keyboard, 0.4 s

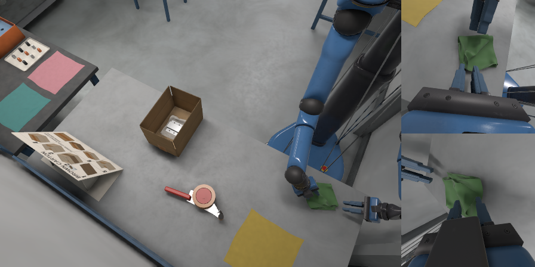R 453 1189 246, 55 82 -17, -83 50 -25, 36. L 591 1182 189, -71 66 25, 30 -4 95, 18. Base. Camera 1239, -4 90 43, 100 5 0

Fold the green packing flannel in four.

R> d1 r1 w2 k1 q1
